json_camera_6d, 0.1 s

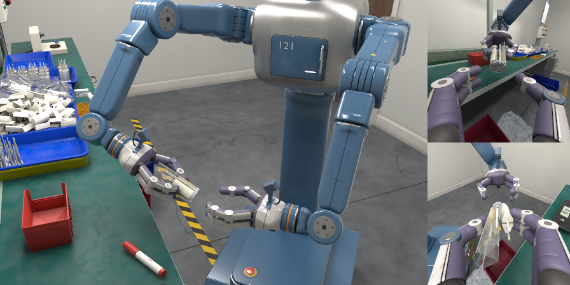R -84 95 969, 84 54 -11, -38 43 -82, 35, tips 0 -26 145, 12 27 147, -12 26 146. L 13 130 941, -92 -18 35, 39 -44 81, 60, tips 0 39 146, 12 -38 146, -12 -38 146. Camera 668, 0 -88 -47
{"right": {"position": [-0.084, 0.095, 0.969], "rotation": [0.388, -0.726, -0.568, -0.385, 0.433, -0.815], "gripper": 0.035, "thumb": [0.000, -0.026, 0.145], "index": [0.012, 0.027, 0.147], "middle": [-0.012, 0.026, 0.146]}, "left": {"position": [0.013, 0.130, 0.941], "rotation": [-0.005, -0.882, -0.472, 0.390, -0.436, 0.811], "gripper": 0.060, "thumb": [0.000, 0.039, 0.146], "index": [0.012, -0.038, 0.146], "middle": [-0.012, -0.038, 0.146]}}

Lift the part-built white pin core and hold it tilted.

{"right": {"position": [-0.084, 0.095, 0.969], "rotation": [0.389, -0.725, -0.568, -0.385, 0.432, -0.815], "gripper": 0.021, "thumb": [0.000, -0.021, 0.144], "index": [0.012, 0.024, 0.146], "middle": [-0.012, 0.023, 0.146]}, "left": {"position": [0.012, 0.131, 0.941], "rotation": [-0.005, -0.882, -0.472, 0.390, -0.436, 0.811], "gripper": 0.060, "thumb": [0.000, 0.039, 0.146], "index": [0.012, -0.038, 0.146], "middle": [-0.012, -0.038, 0.146]}}
